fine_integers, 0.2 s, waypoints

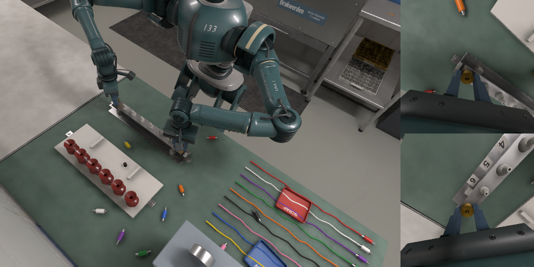R 419 -163 68, 0 1 -100, 60 80 0, 27. L 416 185 69, 0 0 -100, 40 -92 0, 27. Base. Camera 780 478 834, -49 -29 -82, -61 78 9
41939,-16327,6848,-9945,-29745,-66,2668,41589,18530,6866,-30742,-6332,61,2670,0,0,0

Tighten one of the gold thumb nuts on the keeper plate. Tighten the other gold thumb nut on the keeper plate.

41949,-16337,6868,-16828,-26414,25,0,41433,18576,6870,-31354,1244,48,0,-18,16,2
